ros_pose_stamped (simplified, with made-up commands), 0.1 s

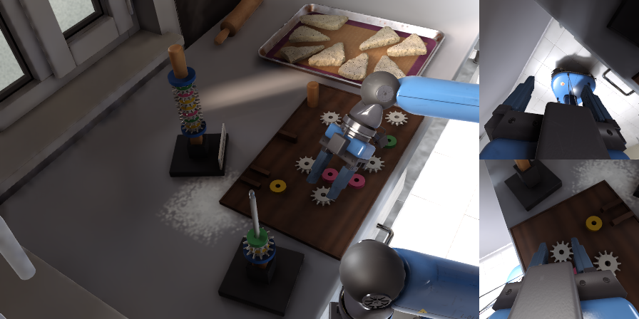R 546 -93 50, 47 48 -74, 72 -69 0, 48. L 488 257 82, 0 0 -100, 0 -100 0, 94. Base. Camera 550 561 818, 17 -67 -72, -98 -14 -10
right_pose: {position: {x: 0.5457, y: -0.0932, z: 0.0505}, orientation: {x: -0.859, y: -0.366, z: -0.330, w: 0.138}}
right_gripper: {position: 0.0478}
left_pose: {position: {x: 0.4877, y: 0.2567, z: 0.0818}, orientation: {x: -1.000, y: 0.000, z: 0.000, w: 0.000}}
left_gripper: {position: 0.0940}
base: {forward: 0.0000, left: 0.0000, turn_left: 0.000}

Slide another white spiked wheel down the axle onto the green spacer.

right_pose: {position: {x: 0.5459, y: -0.0932, z: 0.0467}, orientation: {x: -0.860, y: -0.365, z: -0.329, w: 0.138}}
left_pose: {position: {x: 0.4879, y: 0.2567, z: 0.0818}, orientation: {x: -1.000, y: 0.000, z: 0.000, w: 0.000}}
base: {forward: 0.0000, left: -0.0001, turn_left: 0.000}
